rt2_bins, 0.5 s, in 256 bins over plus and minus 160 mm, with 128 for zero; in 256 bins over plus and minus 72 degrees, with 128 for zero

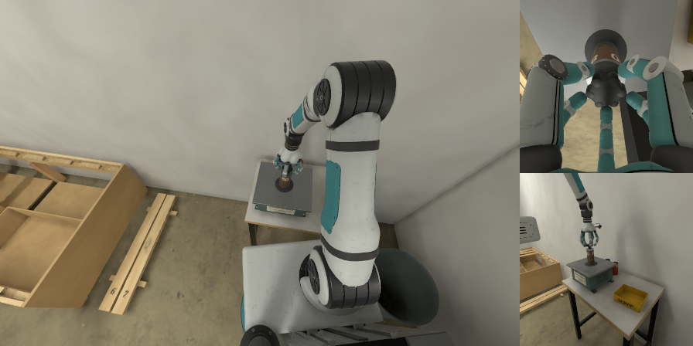R 555 -2 304, -1 0 -100, -98 -19 1, 56, tips 0 -36 147, 34 -11 147, 21 29 147, -21 29 147, -34 -11 147. Base. Camera 14 180 1061, 57 -5 -82, -9 -100 0

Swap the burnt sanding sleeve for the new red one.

0 129 128 130 128 127 151 211 128 136 124 118 131 124 122 118 123 135 118 123 139 131 124 128 128 128
